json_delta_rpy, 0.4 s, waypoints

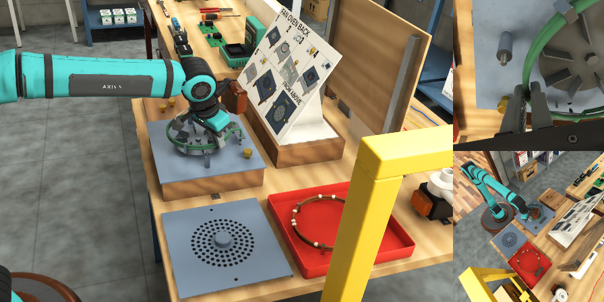R 690 -235 973, 34 0 -94, 2 100 0, 8. Camera 26 -944 1649, 57 58 -59, 73 -68 3

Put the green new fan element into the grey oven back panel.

{"arm": {"position": {"x": 0.2, "y": 1.7, "z": -17.8}, "rotation": {"roll": 0.5, "pitch": -0.4, "yaw": 0.5}, "grip": 0.00}}
